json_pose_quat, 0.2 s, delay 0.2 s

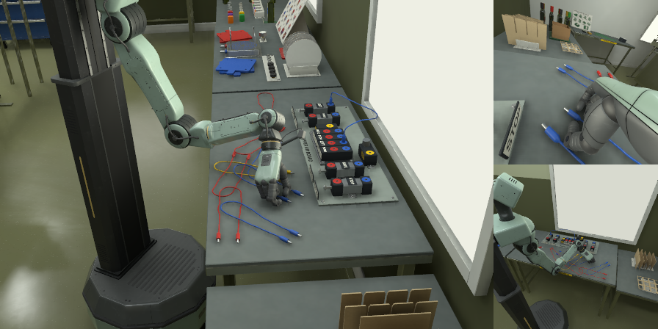R 666 -66 -3, 33 0 -95, -2 -100 -1, 15, tips 23 32 128, 23 80 130, 8 52 86, -13 48 78. Base. Camera 1179 -1266 906, -40 76 -51, 89 45 -4
{"arm": {"position": [0.666, -0.066, -0.003], "rotation": [0.001, -0.986, 0.010, -0.165], "gripper": 0.015, "thumb": [0.023, 0.032, 0.128], "index": [0.023, 0.080, 0.130], "middle": [0.008, 0.052, 0.086], "ring": [-0.013, 0.048, 0.078]}, "base": [0.000, 0.000, 0.000]}

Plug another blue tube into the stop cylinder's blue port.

{"arm": {"position": [0.666, -0.066, -0.005], "rotation": [0.000, -0.986, 0.009, -0.165], "gripper": 0.006, "thumb": [0.023, 0.038, 0.129], "index": [0.024, 0.072, 0.130], "middle": [0.008, 0.053, 0.089], "ring": [-0.013, 0.049, 0.080]}}
